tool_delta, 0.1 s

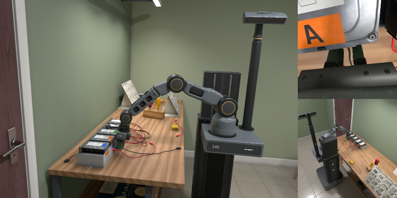R -152 550 1255, -18 98 2, 14 1 99, 20. Base. Camera 598, 1 20 98, 100 -3 0

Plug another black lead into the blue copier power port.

R505500501500500500480 B500500500
